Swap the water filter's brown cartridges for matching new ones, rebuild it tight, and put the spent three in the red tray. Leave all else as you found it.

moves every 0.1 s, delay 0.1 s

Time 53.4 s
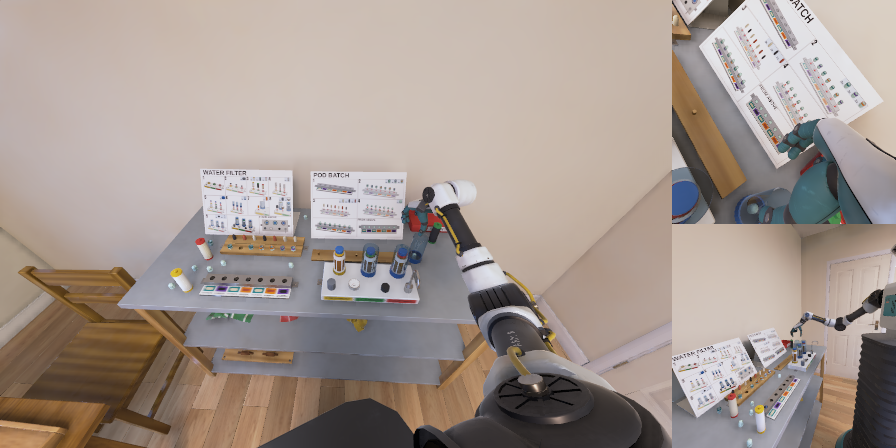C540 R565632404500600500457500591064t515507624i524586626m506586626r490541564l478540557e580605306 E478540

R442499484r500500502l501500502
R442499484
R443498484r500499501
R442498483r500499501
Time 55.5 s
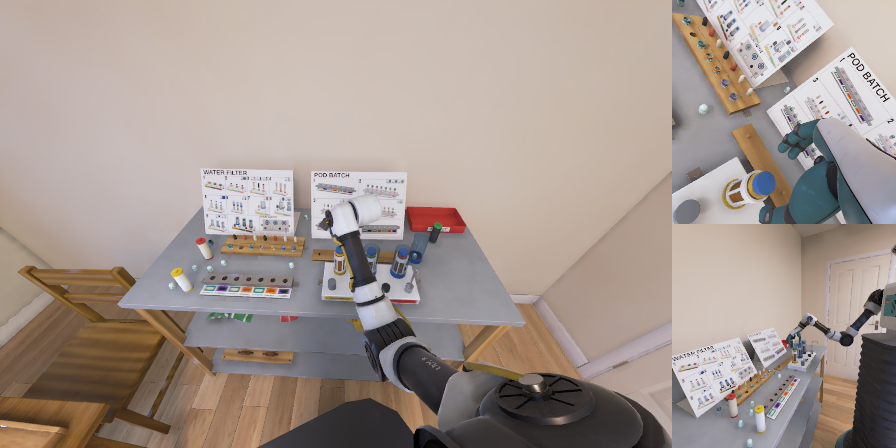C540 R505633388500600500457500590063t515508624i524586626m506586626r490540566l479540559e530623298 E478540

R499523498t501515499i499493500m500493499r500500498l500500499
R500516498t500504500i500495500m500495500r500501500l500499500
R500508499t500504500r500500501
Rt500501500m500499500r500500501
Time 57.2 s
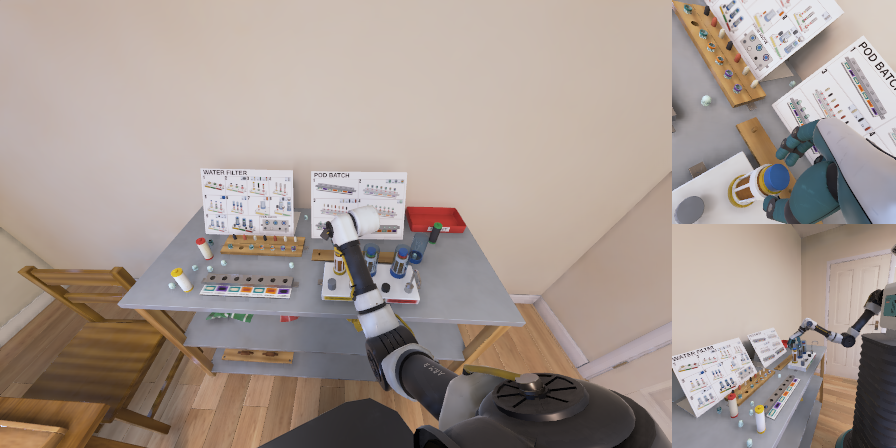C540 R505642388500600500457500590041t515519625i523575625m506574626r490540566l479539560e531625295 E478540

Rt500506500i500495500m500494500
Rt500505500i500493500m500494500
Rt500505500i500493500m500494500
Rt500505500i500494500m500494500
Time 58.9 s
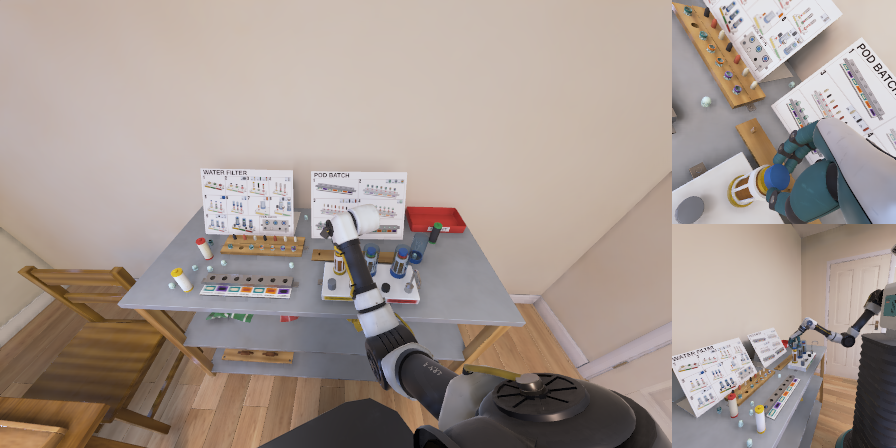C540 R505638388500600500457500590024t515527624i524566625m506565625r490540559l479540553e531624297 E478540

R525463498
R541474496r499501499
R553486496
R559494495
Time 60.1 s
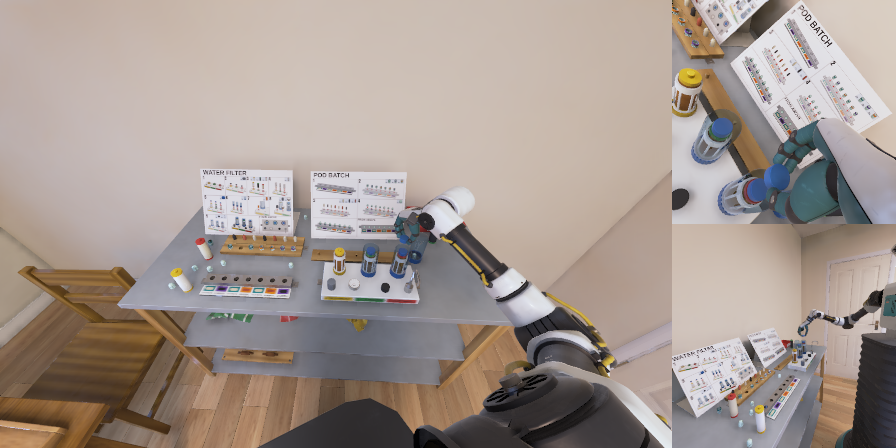C540 R563628385500600500457500590024t515527624i524566625m506565625r490541558l478541553e606592289 E478540

R549528497
R544536498
R538543498
R531548498
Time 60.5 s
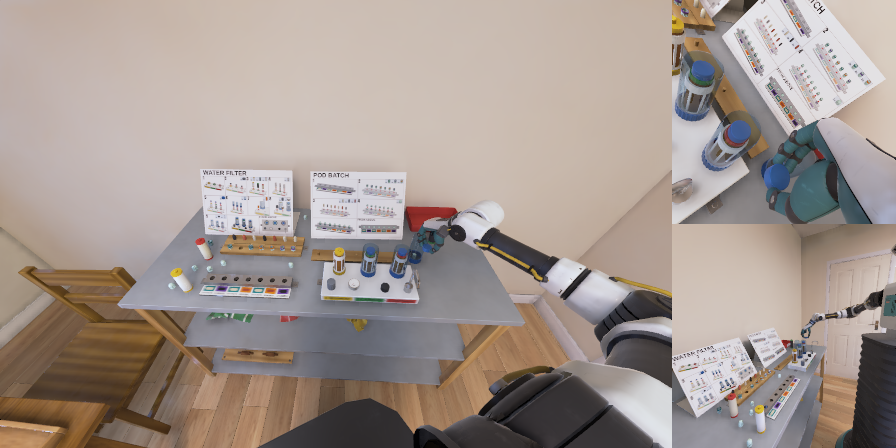C540 R583640384500600500457500590024t515527624i524566625m506565625r490541558l478541553e612582285 E478540

R523552498
R515555498
R507553499
R501548499
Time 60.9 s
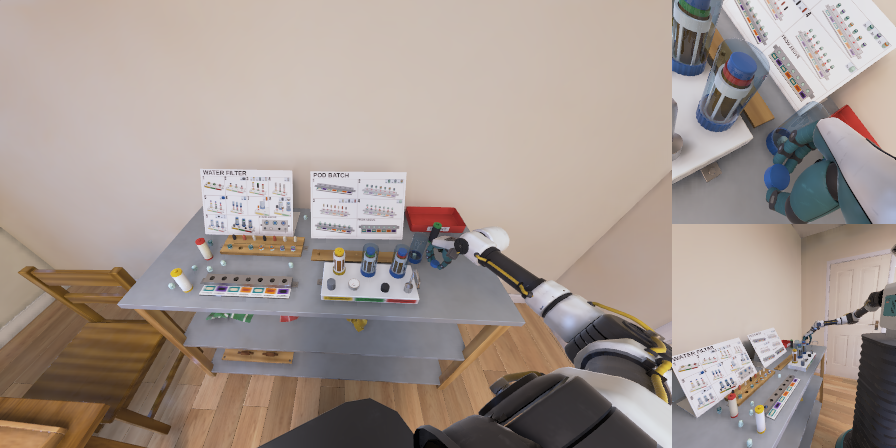C540 R592662384500600500457500590024t515527624i524566625m506565625r490542558l478541553e603600284 E478540

R498537499
R498525499
R499514499
R499505499
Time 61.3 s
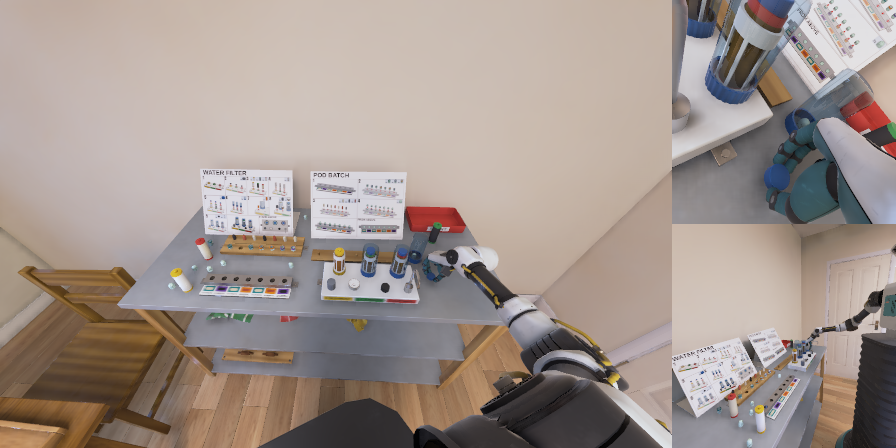C540 R592676383500600500457500590024t515527624i524566625m506565625r490542558l478541553e596608285 E478540

hold
hold
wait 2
Rt500504500i500498500m500498500
R499498499500499500500t500499500i500499500m500499500
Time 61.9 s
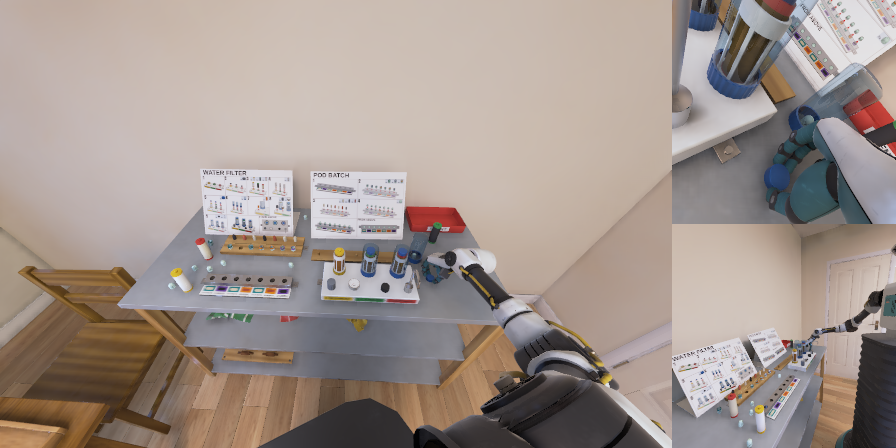C540 R592677383500600500457500590024t515526624i524566625m506565625r490541558l478541553e596608285 E478540

Rt500498500i500502500m500502500
R500495500500499500500t500496500i500504500m500504500
R500481500500500500500t500490500i500512500m500513500r500500502l500500502
R499463500500501500500t500492500i500510500m500511500r500498503l500500503
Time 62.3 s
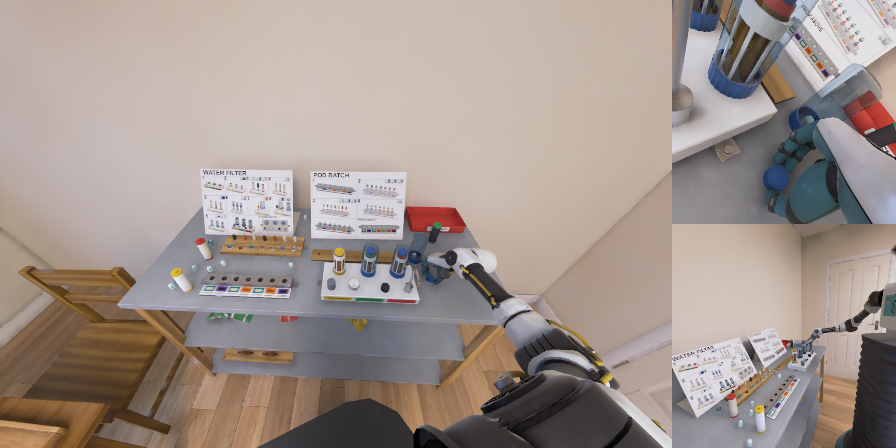C540 R592675384500600500456500590035t515521624i524571626m506571626r490541558l478541553e597607285 E478540

R498449499r500499506
R495442499500501500500l500500503
R488441499r500500504
R481443500
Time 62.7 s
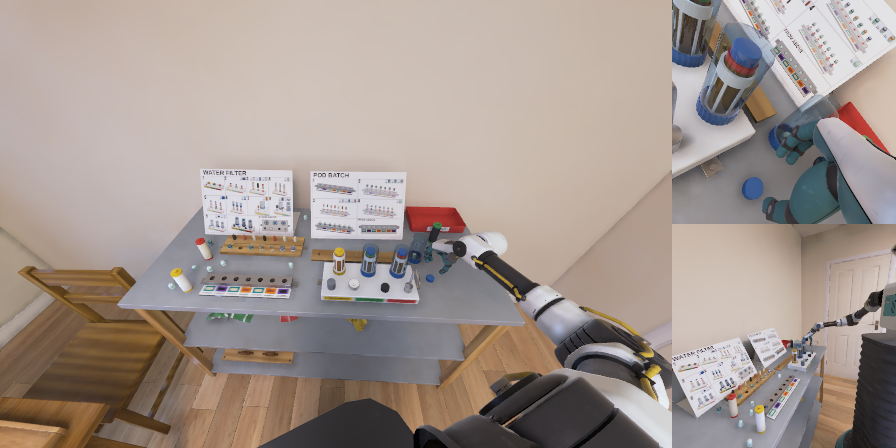C540 R590654384500600500458500591047t515516624i524578625m506578626r490540564l478541557e609591283 E478540

R472447501r500500502l500500501
R466451501
R459456501
R454461501l501499501
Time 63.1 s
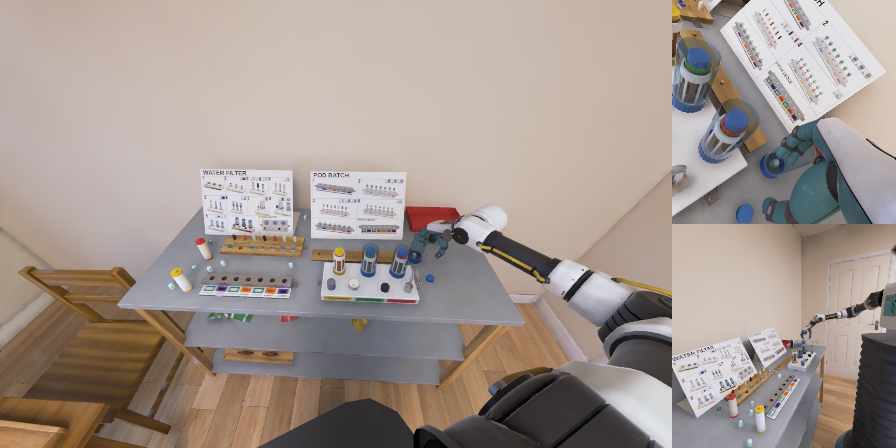C540 R578635384500600500458500591047t515516624i524578625m506578626r490540566l478541558e613579286 E478540

R449470502
R445478503
R441487503
R440493503l500499501
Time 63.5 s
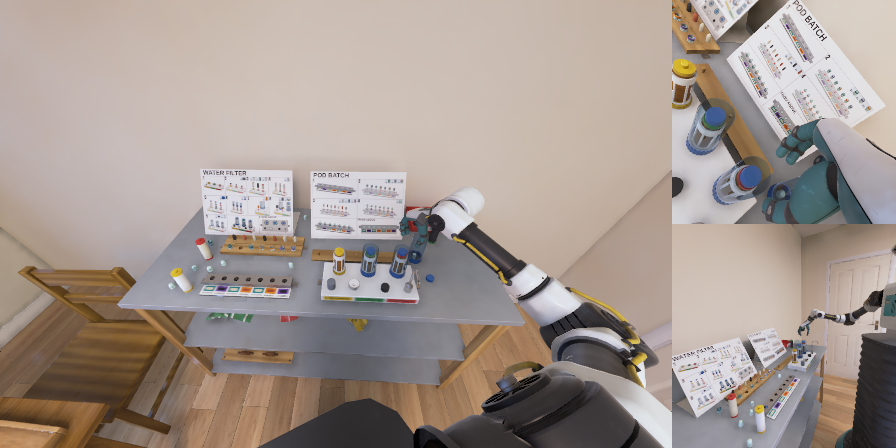C540 R557626385500600500458499591047t515516624i524578625m506578626r490540566l478540559e597601292 E478540

R440497503
R440499502
R438499502l501500500
R439499501
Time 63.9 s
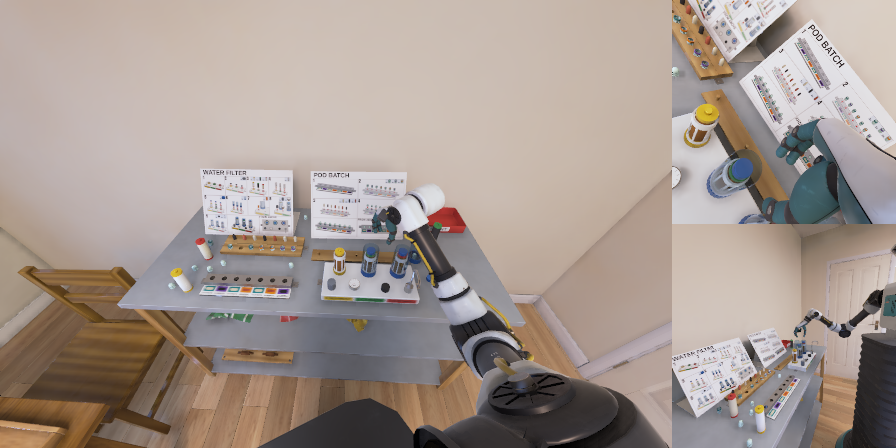C540 R534625386500600500458500591047t515516624i524578625m506578626r490540566l478539559e565618300 E478540

R440500502
R442503501
R449515501
R458528500
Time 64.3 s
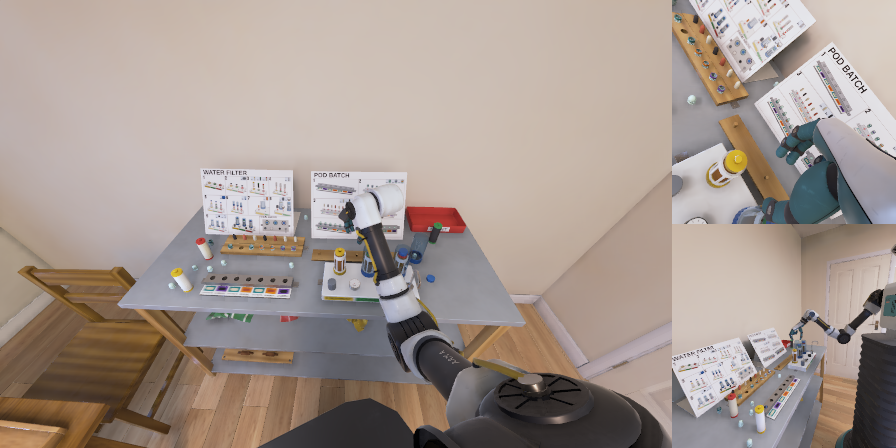C540 R512627387500600500458500591047t515516624i524578625m506578626r490540566l479539559e537622301 E478540

R474537500
R488536499
R497530499
R499521499
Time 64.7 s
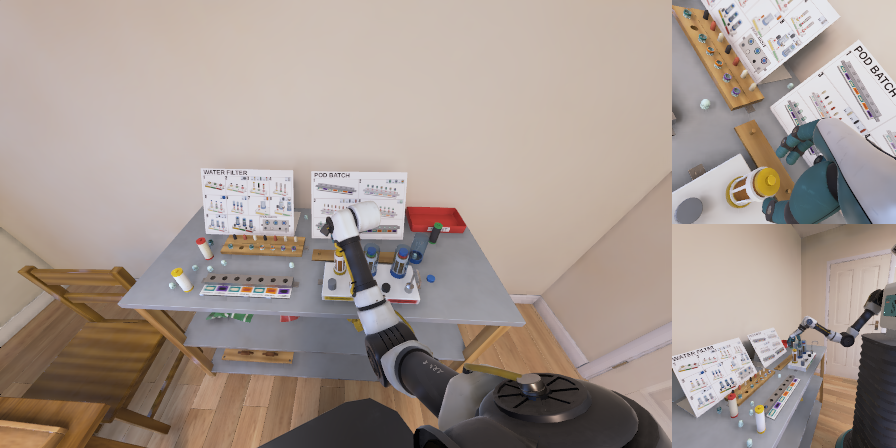C540 R505642388500600500458500591047t515516624i524578625m506578626r490540566l479539559e531625295 E478540

R500509499
R499503498500500500500
hold
hold
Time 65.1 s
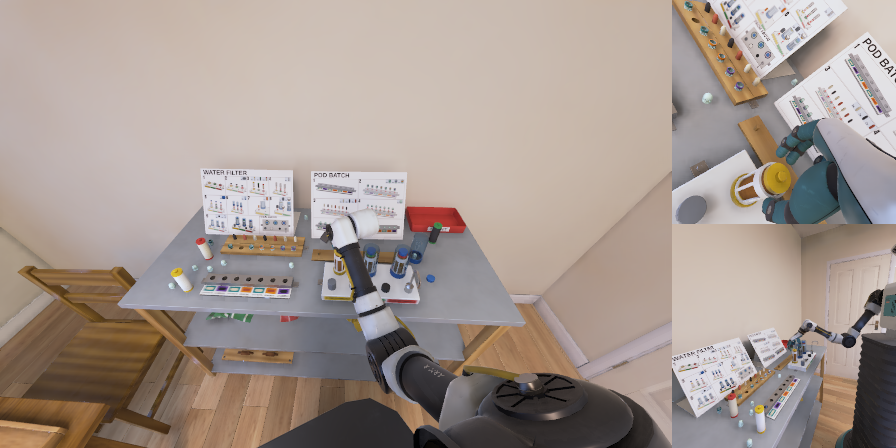C540 R505645388500600500458500591047t515516624i524578625m506578626r490540566l479539559e531626294 E478540

hold
Rt500505500i500495500m500495500
R500498499
Rt500505500i500495500m500495500
Rt500504500i500495500m500494500
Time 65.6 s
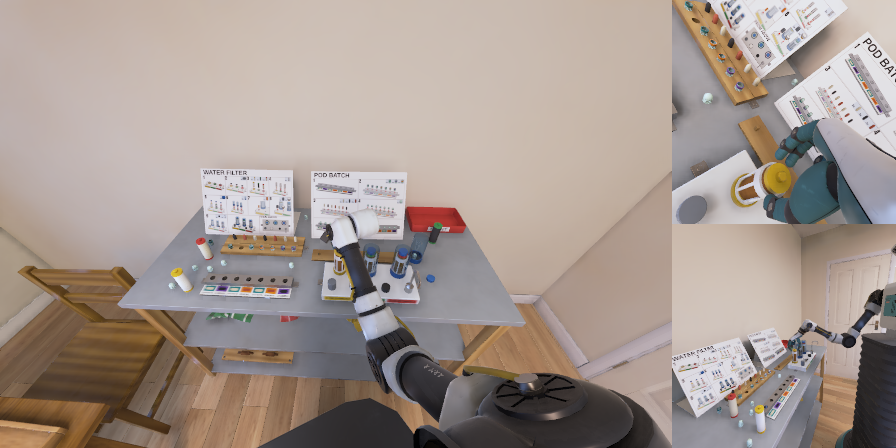C540 R505645388500600500458500591038t515520624i524573625m506573626r490540566l479539559e531626294 E478540

Rt500504500i500495500m500495500
Rt500504500i500495500m500494500
Rt500504500i500495500m500494500
Rt500499500i500494500m500499500
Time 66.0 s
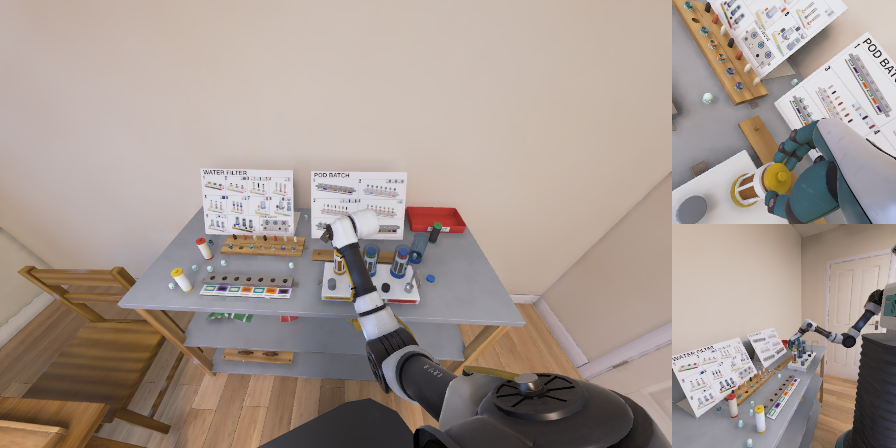C540 R505645388500600500458500591029t515523625i524568626m506567626r490540566l479539559e531626294 E478540

Rt500505499i499498499m500498499
Rt501513497i499496498m500495497r500500498l500500498
Rt501519495i499495498m500493497r500500497
Rt501514497m500494498l501500497
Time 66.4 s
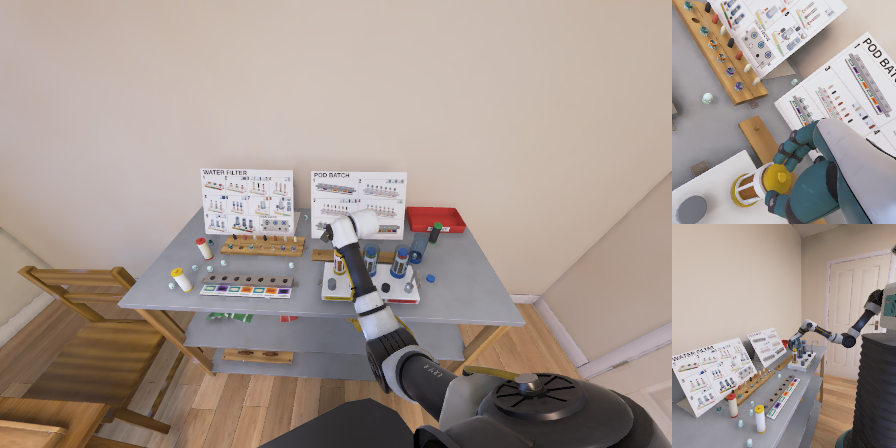C540 R505645388500600500458500591027t515525624i524567625m506567625r490540564l479539558e531626294 E478540

Rr500500497
Rt501513497i499493499m500493498r500500497l501501498
Rt501514497l500500498
R499492499i499493498r500500497l500500498
R499483499t501515496l500500498
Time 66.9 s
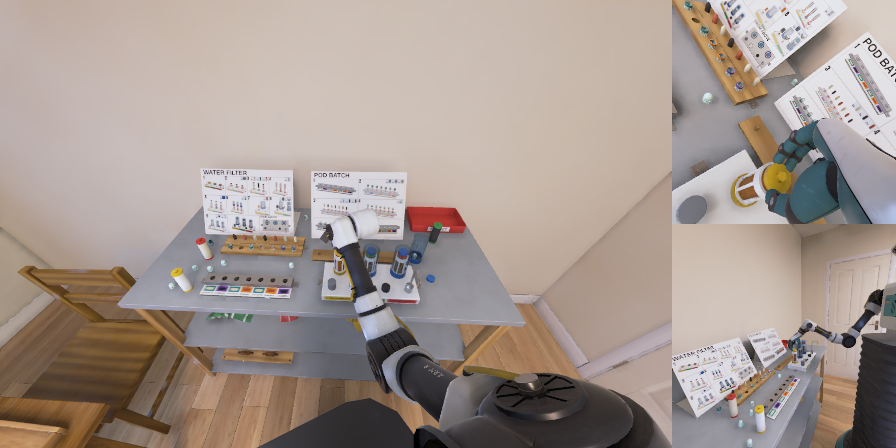C540 R505645388500600500458500591027t515525624i524567626m506567625r490540561l479540555e531626295 E478540

R499474499i499493498m500492497r500501497l500501498
R500471499t501516496l500501498
R500470499i499492498r500501498
R500471499r500501498l500501499
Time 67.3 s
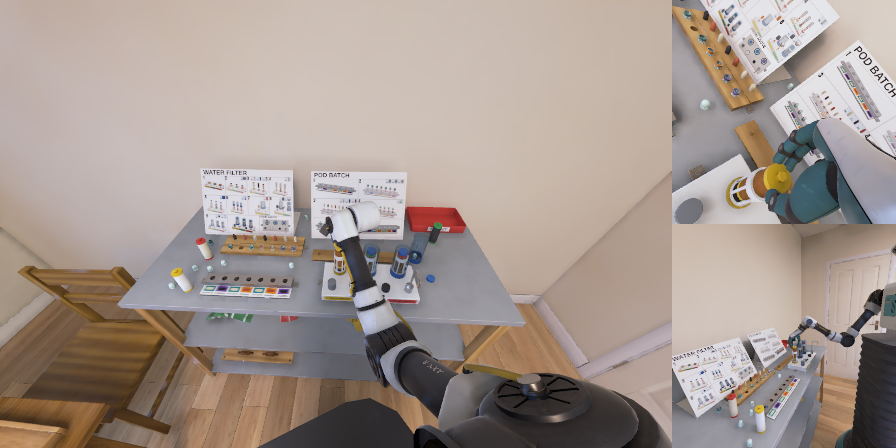C540 R505636388500600500458500591027t516525624i524567625m506567625r490541558l478540552e530623298 E478540

R499471498t501517496l500501499
R499471498m500491497r500501499
R499470499r500502499
R500467499i498491498
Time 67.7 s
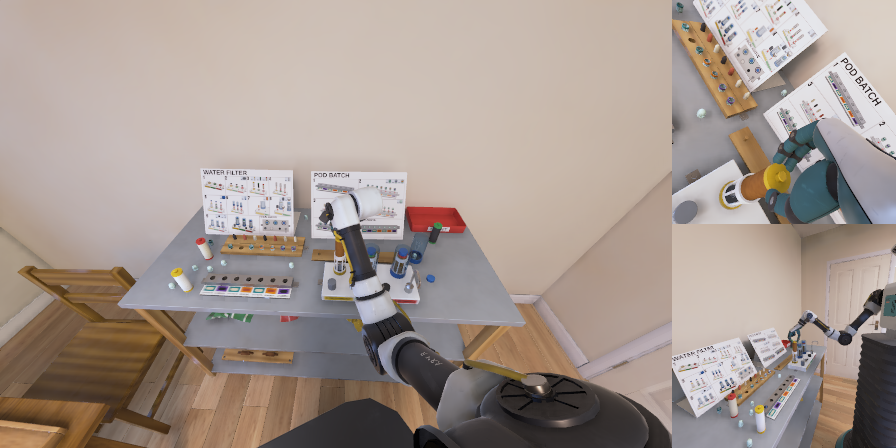C540 R505625388500600500458500591027t516525624i524567625m506567625r490542556l478541551e529620302 E478540

R507464500500501500500t501518495
R519461502500504500500
R534466505500507500500
R547477507500509500500
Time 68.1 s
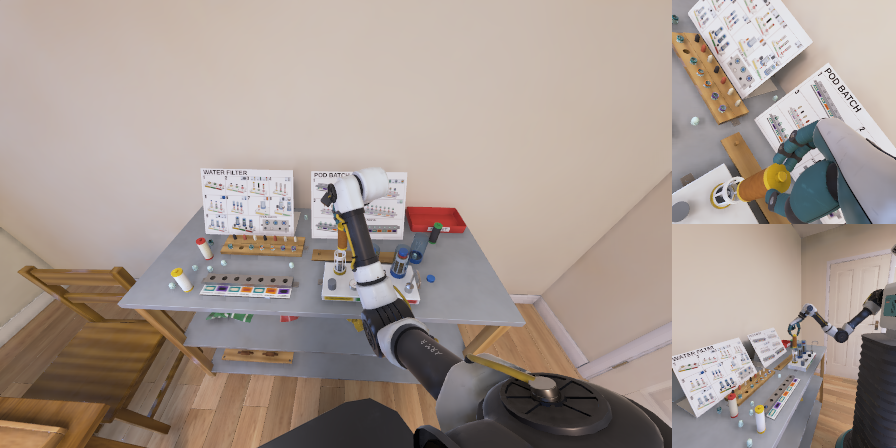C540 R510611389500600500461500592027t515525624i524567625m507567625r490543556l478542551e533614309 E478540

R555489508500510500500
R557496509500511500500
R557498509500511500500
R556498509500511500500
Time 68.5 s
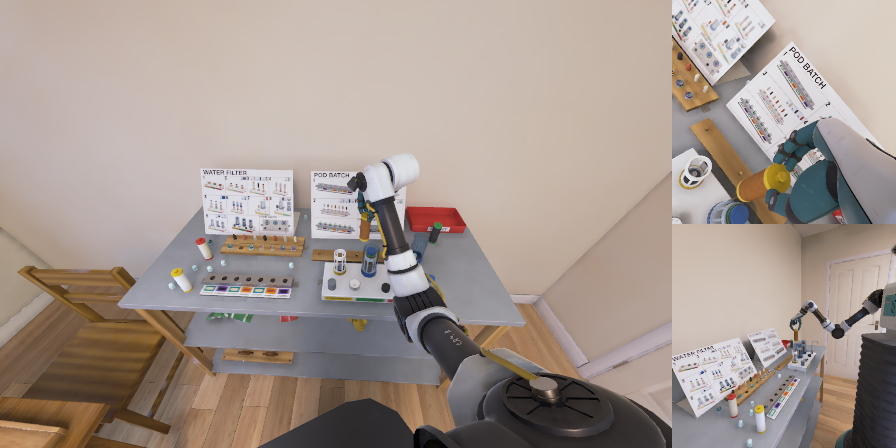C540 R531608393500600500474500597027t515525624i524567626m507567625r490543556l478542551e554611311 E478540

R556498509500511500500
R556498509500511499500
R557498509501511499500
R556499509501511500500
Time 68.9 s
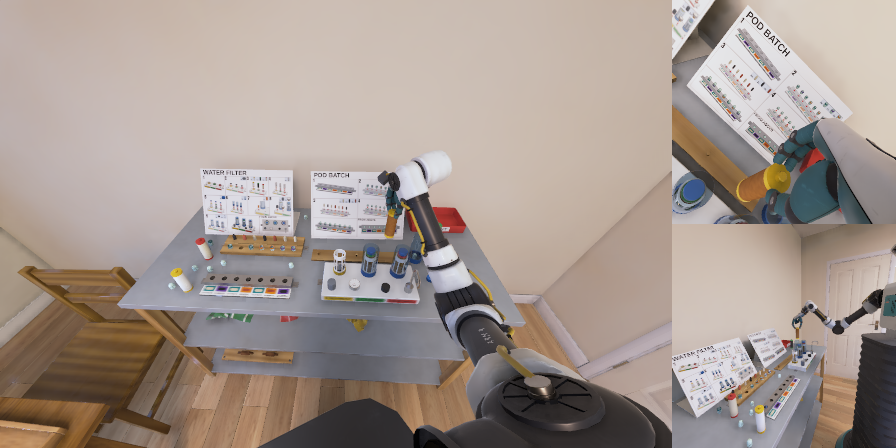C540 R554608397500600499489501599027t515525624i524567626m507567625r490543556l478542551e573605310 E478540

R557501509500511500500
R556503508500511500500
R556507509500511499500
R554511508501511499500
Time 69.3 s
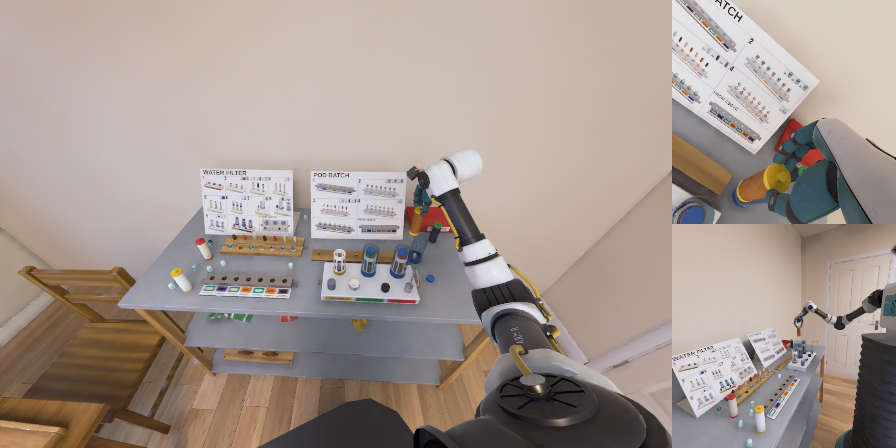C540 R576609401500600500504500600027t515525624i524567626m507567625r490543556l478542551e587598306 E478540

R553515509501511500500
R552518508501510500500
R546521507500509500500
R535523505500507499500
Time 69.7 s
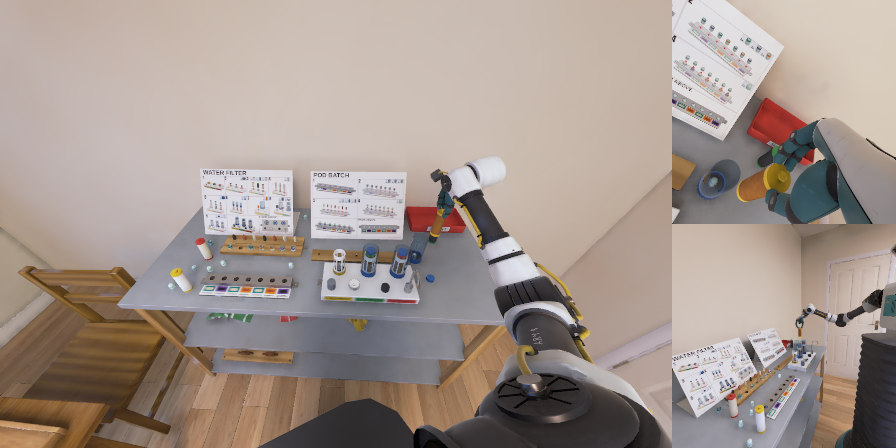C540 R597616405499600500518500598027t515525624i524567626m507567625r490543556l478542551e591594305 E478540

R520518503500505499500
R508509500
hold
hold
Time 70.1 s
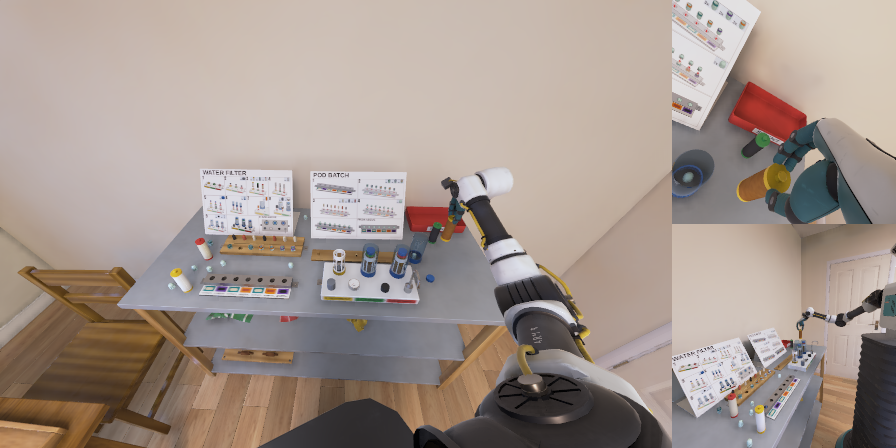C540 R605623406500600500523501597027t515525624i524567626m507567625r490543556l478542551e591595305 E478540

hold
hold
B499498501
B498494503
